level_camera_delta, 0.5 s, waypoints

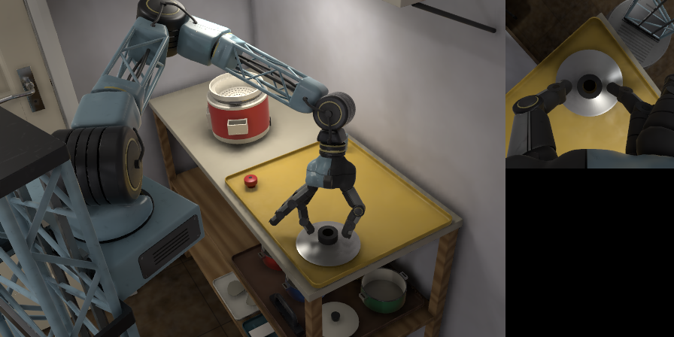R 104 892 963, -9 93 -37, -97 0 26, 63, tips 0 -45 176, 30 125 157, 0 42 178, -30 125 156. Camera 949, -5 59 81, 100 8 0

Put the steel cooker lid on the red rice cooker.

R500512500500500500495t500504500i500499500m500496500r500499500
